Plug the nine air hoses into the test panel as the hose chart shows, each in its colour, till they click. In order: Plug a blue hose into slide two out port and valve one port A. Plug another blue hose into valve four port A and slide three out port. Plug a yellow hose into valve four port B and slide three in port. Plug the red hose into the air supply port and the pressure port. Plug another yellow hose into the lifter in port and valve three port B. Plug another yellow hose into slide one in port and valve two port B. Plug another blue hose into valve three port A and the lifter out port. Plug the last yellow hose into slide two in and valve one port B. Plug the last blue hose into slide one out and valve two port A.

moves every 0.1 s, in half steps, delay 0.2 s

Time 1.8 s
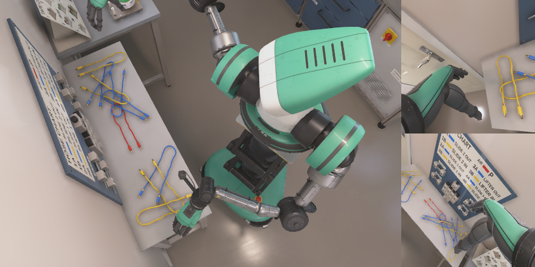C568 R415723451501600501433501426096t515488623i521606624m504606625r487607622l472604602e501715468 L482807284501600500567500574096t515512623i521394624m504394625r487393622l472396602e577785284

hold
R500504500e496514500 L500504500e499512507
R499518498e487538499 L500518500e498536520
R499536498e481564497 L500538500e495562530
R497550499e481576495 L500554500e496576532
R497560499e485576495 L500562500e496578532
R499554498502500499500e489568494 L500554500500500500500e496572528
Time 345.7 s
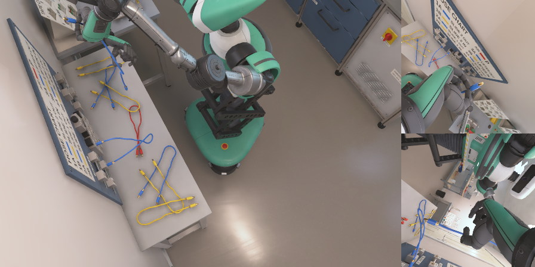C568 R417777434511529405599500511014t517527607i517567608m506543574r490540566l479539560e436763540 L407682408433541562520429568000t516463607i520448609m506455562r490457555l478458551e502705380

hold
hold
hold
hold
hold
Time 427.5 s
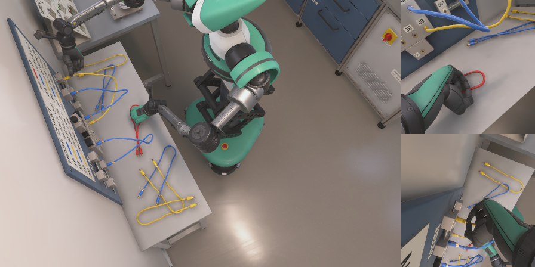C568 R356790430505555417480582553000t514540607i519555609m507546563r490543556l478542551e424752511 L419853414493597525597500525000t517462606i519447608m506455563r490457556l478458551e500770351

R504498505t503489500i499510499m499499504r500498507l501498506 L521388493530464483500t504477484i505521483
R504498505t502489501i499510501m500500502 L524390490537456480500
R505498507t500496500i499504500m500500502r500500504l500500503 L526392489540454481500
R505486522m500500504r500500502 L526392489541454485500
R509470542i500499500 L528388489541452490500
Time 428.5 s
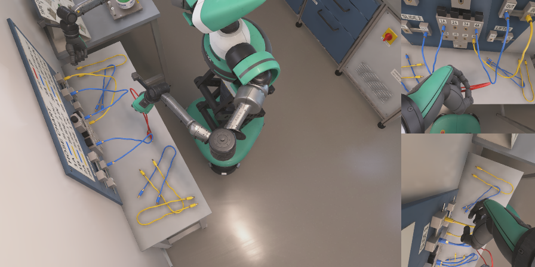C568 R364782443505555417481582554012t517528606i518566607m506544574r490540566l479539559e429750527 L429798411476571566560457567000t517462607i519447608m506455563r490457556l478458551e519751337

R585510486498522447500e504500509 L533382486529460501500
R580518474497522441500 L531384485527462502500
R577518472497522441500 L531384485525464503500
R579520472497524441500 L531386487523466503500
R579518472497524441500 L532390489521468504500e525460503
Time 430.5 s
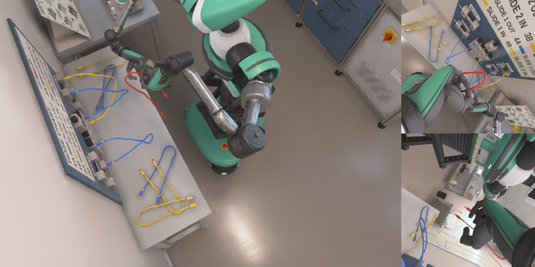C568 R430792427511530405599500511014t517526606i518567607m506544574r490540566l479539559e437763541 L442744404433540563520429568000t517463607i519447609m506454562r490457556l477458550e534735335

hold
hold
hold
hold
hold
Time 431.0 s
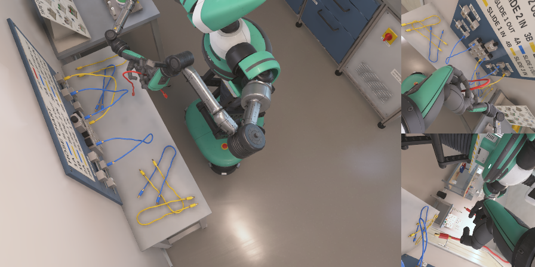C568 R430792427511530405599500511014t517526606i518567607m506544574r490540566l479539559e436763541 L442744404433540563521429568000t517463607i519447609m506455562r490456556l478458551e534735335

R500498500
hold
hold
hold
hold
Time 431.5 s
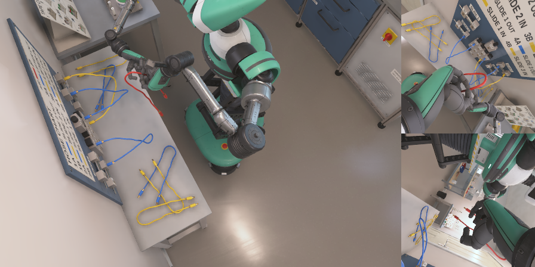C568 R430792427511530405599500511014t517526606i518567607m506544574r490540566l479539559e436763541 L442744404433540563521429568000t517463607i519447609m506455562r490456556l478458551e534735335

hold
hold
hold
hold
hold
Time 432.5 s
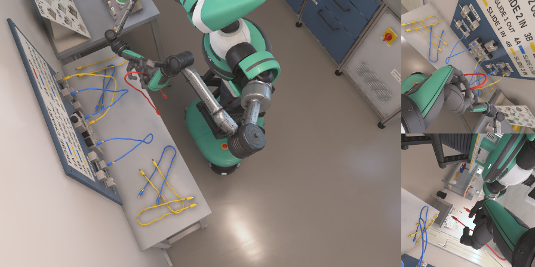C568 R430792427511530405599500511014t517526606i518567607m506544574r490540566l479539559e436763541 L442744404433540563521429568000t517463607i519447609m506455562r490456556l478458551e534735335

hold
hold
hold
hold
hold
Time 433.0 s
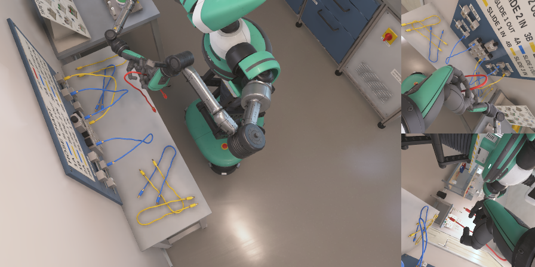C568 R430792427511530405599500511014t517526606i518567607m506544574r490540566l479539559e436763541 L442744404433540563521429568000t517463607i519447609m506455562r490456556l478458551e534735335

hold
hold
hold
hold
hold
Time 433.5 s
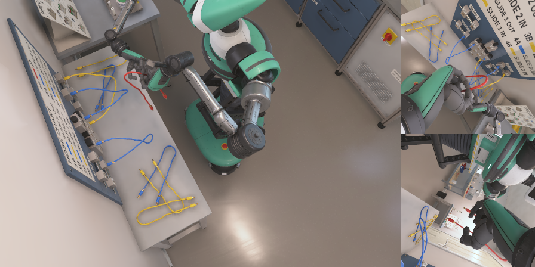C568 R430792427511530405599500511014t517526606i518567607m506544574r490540566l479539559e436763541 L442744404433540563521429568000t517463607i519447609m506455562r490456556l478458551e534735335

hold
hold
hold
hold
hold
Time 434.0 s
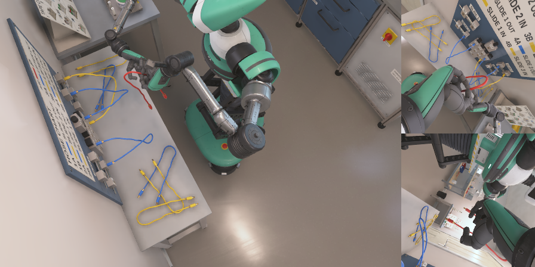C568 R430792427511530405599500511014t517526606i518567607m506544574r490540566l479539559e436763541 L442744404433540563521429568000t517463607i519447609m506455562r490456556l478458551e534735335

hold
hold
hold
hold
hold
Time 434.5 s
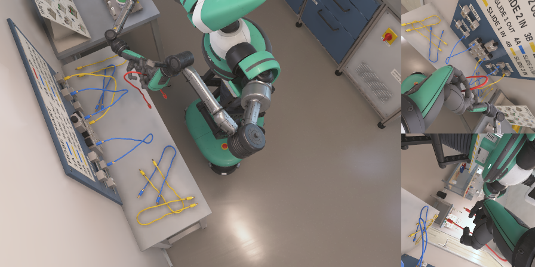C568 R430792427511530405599500511014t517526606i518567607m506544574r490540566l479539559e436763541 L442744404433540563521429568000t517463607i519447609m506455562r490456556l478458551e534735335

hold
hold
hold
R508512473498490496500
R518524443497478493500
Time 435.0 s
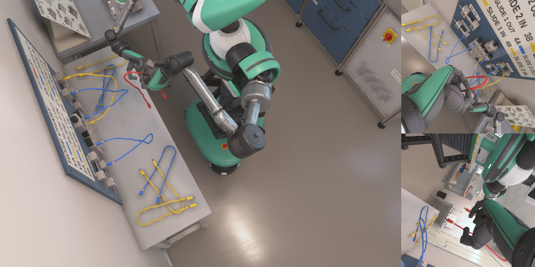C568 R430792427511530405599500511014t517526606i518567607m506544574r490540566l479539559e436763541 L442744404433540563521429568000t517463607i519447609m506455562r490456556l478458551e534735335

R525536418498468490500
R526536411498468490500
R527528418497474493500
R525516434498484494500
R522506448
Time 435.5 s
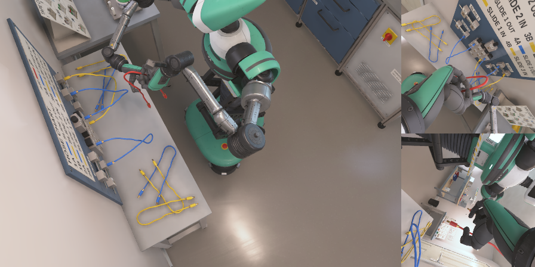C568 R437800409535526410594494534014t517526606i518567607m506544574r490540566l479539559e427771518 L442744404433540562520429568000t517463607i519447609m506455562r490456556l478458551e534735335

R518502456500498500500
R510498472e495494478
hold
R500498500
hold
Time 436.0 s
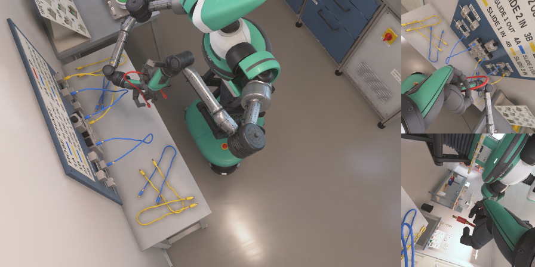C568 R440800400538525411592493537014t517526606i518567607m506544574r490540566l479539559e426772508 L442744404433540563520429568000t517463607i519447609m506455562r490456556l478458551e533736335

hold
hold
Rt500502500i500498500
R498500501502502499500
Rt500510497i501491497m500500498r500501498l500500498
R501500502t500504500i500496500m500500501r500501500l501500500
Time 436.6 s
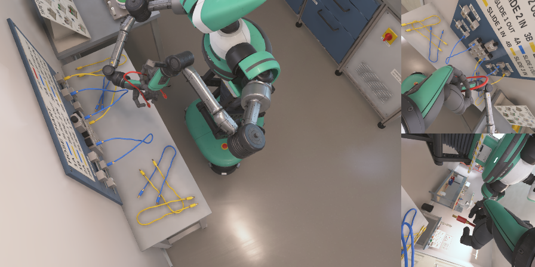C568 R440800400538525411593493537013t517527606i518566607m506544574r490540566l479539559e426772509 L442744404433540563521429568000t517463607i519447609m506455562r490456556l478458551e533736335

Ri500496501m500500501r500500501l500500501
Rt500499502i500497502
Rt500501501i500496501
Rt500503500i501495500
Rt500504500i501495500
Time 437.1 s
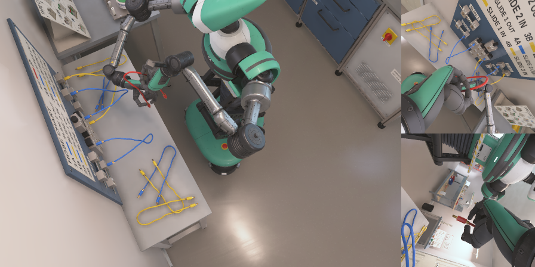C568 R440800400537526411593492536005t517532607i518560608m506544574r490540566l478539560e426772509 L442744404433540563521429568000t517463607i519447609m506455562r490456556l478458551e533736335

Rt500504500i501494500
Rt500503500i500495500
Rt500500499i500498499
Rt501509494i502490493m500500498r500500498l501500498
Rt502517489i504484488m500500497r500500497
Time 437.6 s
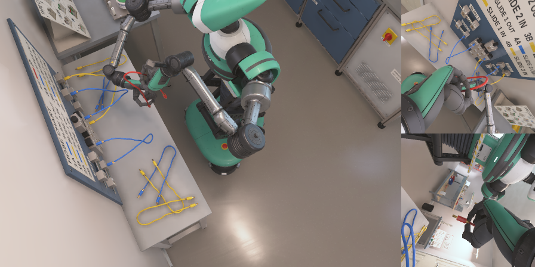C568 R440800400537526411593492536000t517535607i519554609m506544574r490540566l478539560e426772509 L442744404433540563521429568000t517463607i519447609m506455562r490456556l478458551e533736335

Rt503520487i505481486m500500497l501500497
Ri504481487m500500497r500500497l501500497
Rm500500497r500500497
Rt502520488i504481487m500500497r500500497l500500498
Rm500500497r500500497l500500498
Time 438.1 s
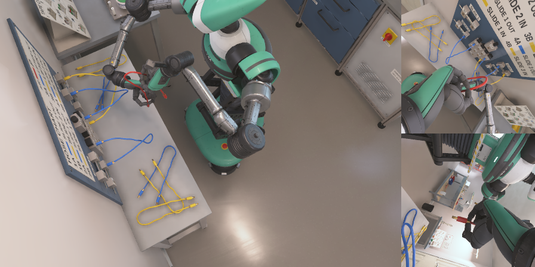C568 R440800400537526411593492536000t518537605i519552607m506544570r490540562l479539556e426772509 L442744404433540563521429568000t517463607i519447609m506455562r490456556l478458551e533736335

Ri504481486m500500497l500500498
Ri504480486m500500497r500501497l500501498
Rm500500497l500501498
Rm500500497r500501498
R501484508499498509500m500501498r500501498l500501498 L502508499507496495500
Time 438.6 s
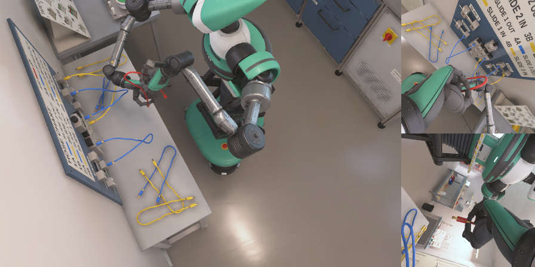C568 R440800400537526411593492536000t518537605i519552607m506544565r490541558l479540553e426772509 L442744404433540563521429568000t517463607i519447609m506455562r490456556l478458551e533736335

R502458521497496525500 L501522497518490486500
R504428535498494542500m500501499r499501499l500501499 L500538496529484475500
R506406547497492555500r499502499 L501552493538480467500
R508392551497492562500 L501558493544478465500
R509388553496490564500t502521487 L501558491546478464500
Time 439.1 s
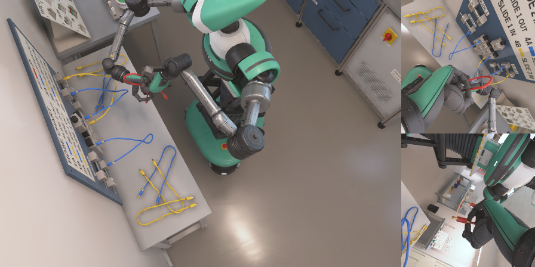C568 R440791405534532411591511539000t518537605i519552607m506545563r490542556l478541551e426762517 L442749404433539563507419558000t517463607i519447609m506455562r490456556l478458551e533739334

R509390553497490566500 L501550493538482467500
R505390550499490565500e519422535 L500540494531486474500
R499390539499492565500 L501524497519490483500
R491388525496490564500 L500510500
R481392506496490564500
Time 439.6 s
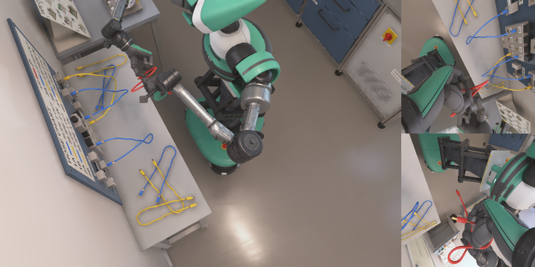C568 R441764418519544412568559544000t518537605i519552607m506545562r490543556l478542551e430743527 L442762402433536565476407527000t517463607i519447609m506455562r490456556l478458551e534745333

R471390486496490564500
R464390476498492564500 L499500498
R463392472498492564500e517426458
R463392472496492564500e521432461 Lt502490494i502509493m500500501r500501500
R463396474496492564500e522440463 Lt501498497i500500497m500501505r500501502l500500502
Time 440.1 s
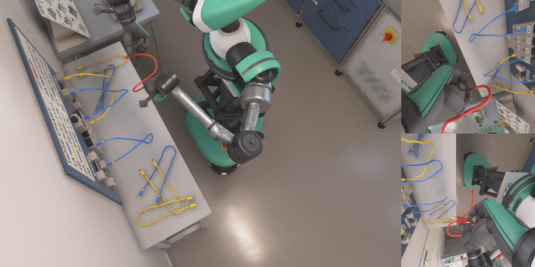C568 R433734416498547412517587546000t518537605i519552607m506545562r490543556l478542551e432726520 L442763402433536564474407525000t517463607i519447609m506455562r490456556l478458551e533745333

R469406476497494555500 Lt501507500i499489499m500502508r500501505l501502504
R475430480496496543500 Lt501511501i499486500m500500507r500502508l501503507
R482458488498498527500 Lt500512502i498486500m500500504
R491480493499498513500 Lt500506501i499494500m500500505r500501504l500501504
L511492489t500502499r500500502
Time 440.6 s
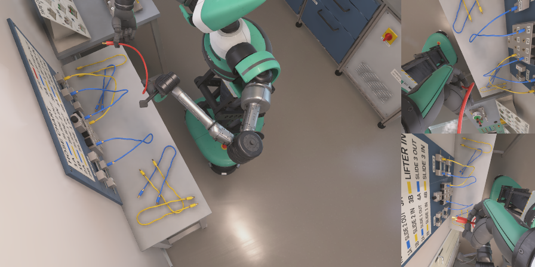C568 R425715411485542410478587544000t518537605i519552607m506545562r490543556l478542551e436716513 L442763402433536564474407525009t517470607i518436608m506456570r490459563l479461557e533745333

L533482469502500499500
L545488462510496494500r500501501
L542514470523488482500
L527540487533482471500
L513556501542480465500
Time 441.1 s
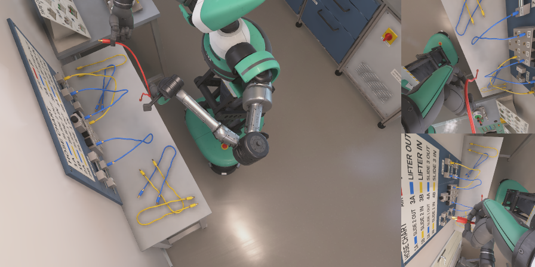C568 R424713411484541410475586544000t518537605i519552607m506545562r490543556l478542551e436715512 L448761396432535565471407521014t517474606i517432608m506457574r490460566l479461559e542747331

L508564508546478464500e514524498
L506566508547478461500
L507566506547478461500
L507566506547478461500
L508566508546476464500
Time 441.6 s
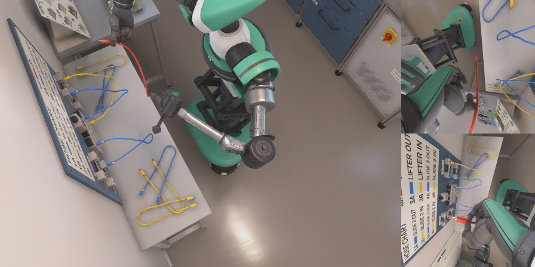C568 R424713411484541410475586544000t518537605i519552607m506545562r490543556l478542551e436715512 L451776397431533564443420480014t517474606i517432608m506457574r490460566l479461559e546754330

L508566508546476464500
L508566508546478464500
L507566506546478464500
L507564506546478464500
L507564506544478465500
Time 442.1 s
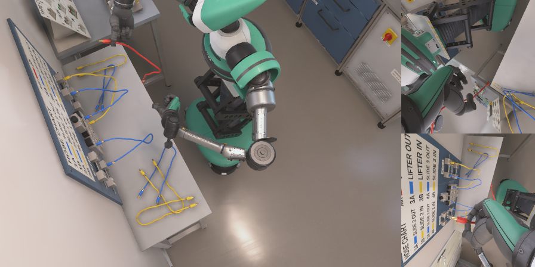C568 R424713411484541410475586544000t518537605i519552607m506545562r490543556l478542551e436715512 L453794399428530562431462438014t517474606i517432608m506457574r490460566l479461559e549763331

L506554504537482470500
L504542505529486477500
L503526503518490486500
R501500502
hold
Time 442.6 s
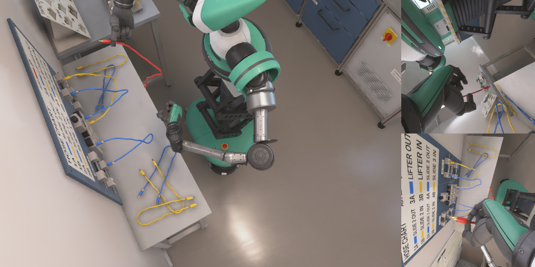C568 R424713411484541410475586544000t518537605i519552607m506545562r490543556l478542551e436715512 L454806400426529560436497423014t517474606i517432608m506457574r490460566l479461559e551770332

L500498500500500500500
hold
hold
hold
L501500502
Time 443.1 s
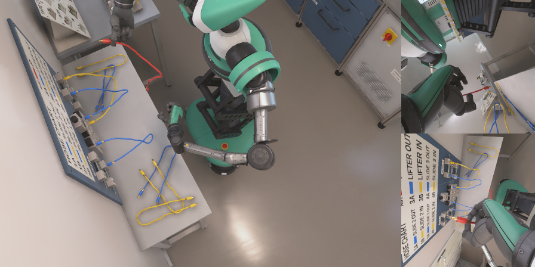C568 R424714411484541410475586544000t518537605i519552607m506545562r490543556l478542551e436715513 L454807399425529560437500422014t517474606i517432608m506457574r490460566l479461559e551770332

hold
hold
hold
hold
hold
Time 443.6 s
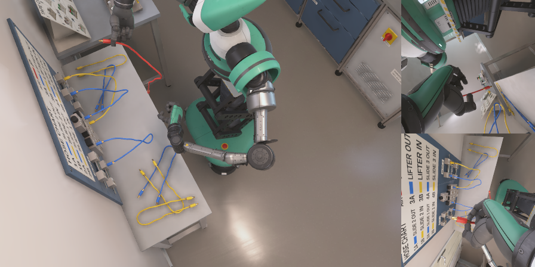C568 R424714411484541410475586544000t518537605i519552607m506545562r490543556l478542551e436715513 L455807400425529560437500422014t517474606i517432608m506457574r490460566l479461559e551770332

hold
hold
hold
hold
hold
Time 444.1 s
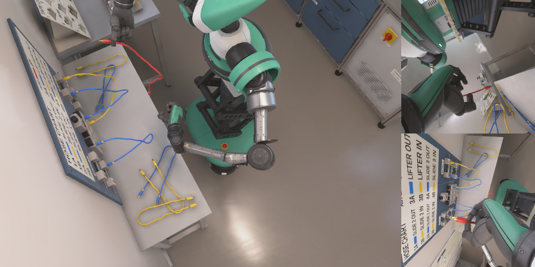C568 R424714411484541410475586544000t518537605i519552607m506545562r490543556l478542551e436715513 L455807400425529560437500422014t517474606i517432608m506457574r490460566l479461559e551770332

hold
hold
hold
hold
hold
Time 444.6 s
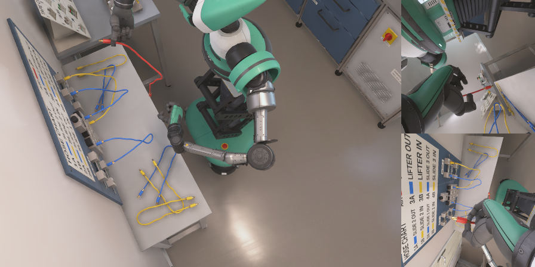C568 R424714411484541410475586544000t518537605i519552607m506545562r490543556l478542551e436715513 L455807400425529560437500422014t517474606i517432608m506457574r490460566l479461559e551770332

hold
hold
hold
hold
hold
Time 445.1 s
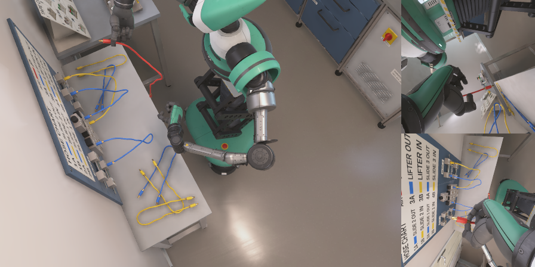C568 R424714411484541410475586544000t518537605i519552607m506545562r490543556l478542551e436715513 L455807400425529560437500422014t517474606i517432608m506457574r490460566l479461559e551770332

hold
hold
hold
hold
hold
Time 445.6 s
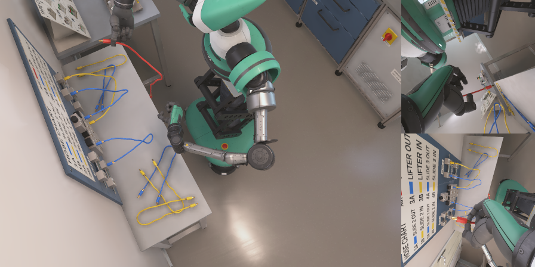C568 R424714411484541410475586544000t518537605i519552607m506545562r490543556l478542551e436715513 L455807400425529560437500422014t517474606i517432608m506457574r490460566l479461559e551770332

hold
hold
hold
L481516523500512506500e458510502
L461534546503524512500e422532510
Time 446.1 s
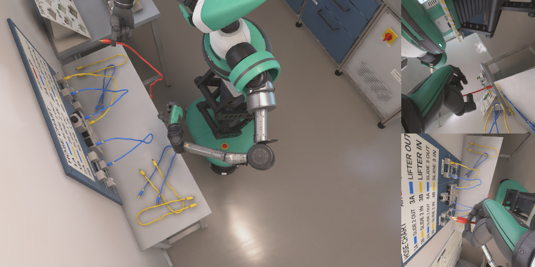C568 R424714411484541410475586544000t518537605i519552607m506545562r490543556l478542551e436715513 L455807400425529560437500422014t517474606i517432608m506457574r490460566l479461559e551770332

L445548566502532516500e391548523
L440550570502532516500e387548536
L446540568502526514500e399540539
L457524559500518511500
L466510549500508506500
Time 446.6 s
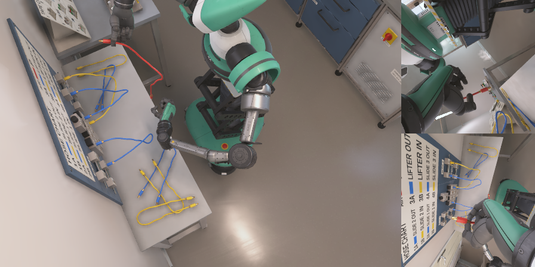C568 R424714411484541410475586544000t518537605i519552607m506545562r490543556l478542551e436715512 L444816413438520576422493438014t517474606i517432608m506457574r490460566l479461559e527780338

L471498540
L482496525500500500500
hold
hold
L502500499
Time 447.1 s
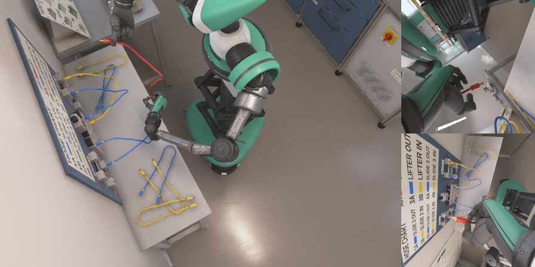C568 R424714411484541410475586544000t518537605i519552607m506545562r490543556l478542551e436715512 L437818423442517580419491443014t517474606i517432608m506457574r490460566l479461559e519783343

hold
L501500502t500497500i500502500
L497498503500498500500t500494498i501505498m500500499r500499499
Lt500498500i500502500m500499500r500499500
Lt500497501i500504501
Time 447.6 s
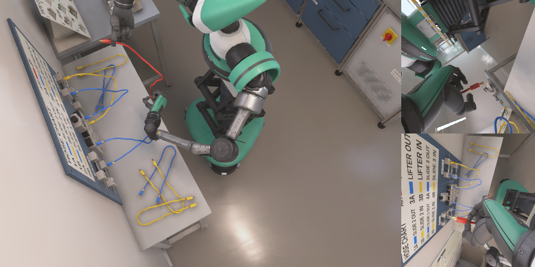C568 R424714411484541410475586544000t518537605i519552607m506545562r490543556l478542551e436716512 L437818424441517579419491442011t517471606i517434607m506457574r490460566l479461559e519783343

Lt500499501i500504501m500500501r500500501
Lt500498500
Lt500497500i501505500
Lt500497500i501505500
Lt500497500i500505500
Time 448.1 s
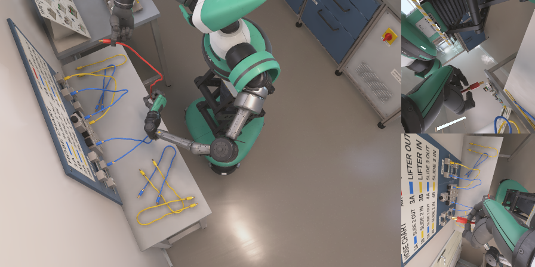C568 R424714411484541410475586544000t518537605i519552607m506545562r490543556l478542551e436716512 L437818424441517579419491442005t517468606i518439608m506457575r490460566l479461559e519783343

Lt500497500i500505500
Lt500497500i500505500
Lt500497500i501505500
Lt501496497i501506496m500500499r500500499
Lt502486491i503514490m500500497r500500497l501499498
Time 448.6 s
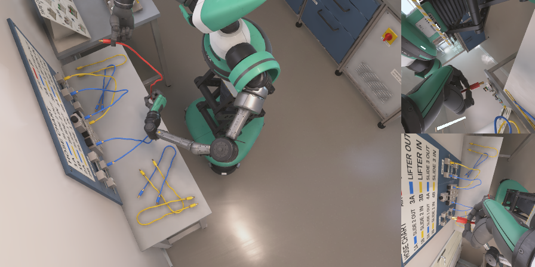C568 R424714411484541410475586544000t518537605i519552607m506545562r490543556l478542551e436716512 L437818424441517579419491442000t517465607i519445609m507457575r490460566l479461559e519783343

Lt503478485i505520483
Lt503478486i505521484m500500497r500500497l501500497
Lm500500497r500500497l500500498
Li505520485m500500497l500500498
Lm500500497r500500497l500500498
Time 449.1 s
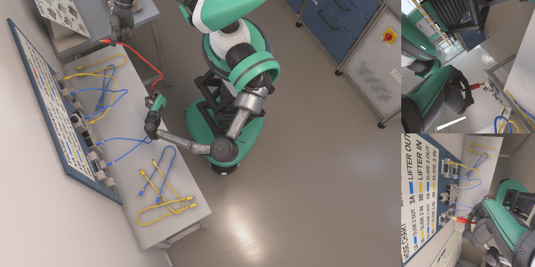C568 R424714411484541410475586544000t518537605i519552607m506545562r490543556l478542551e436716512 L437818424441517579419491442000t518463605i519447607m507457570r490460562l479461556e519783343

Lm500500497l500499498
Lm500500497r500500497l500499498
hold
Lm500500497r500499497l500499498
R500504500 L497498499496500502500
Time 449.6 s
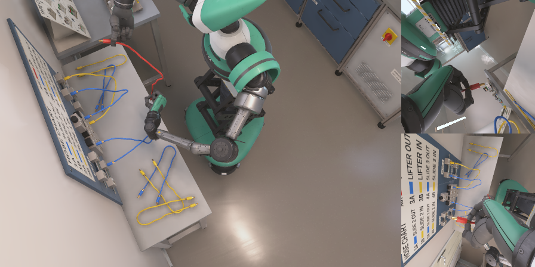C568 R424714411484541410475586544000t518537605i519552607m506545562r490543556l478542551e436716512 L437818424441517579419491442000t518463605i519447607m507457566r491460559l479460553e519783343

R492530497504500500500 L489488489486504508500
R485560495507498501500 L476478479475508517500m500499499r499499499l500499499
R476592490512498504500 L463468468464512523500
R472612490515498505500e483530507 L456464462456514529500
R469624489517496504500e483532501 L453458459451514533500
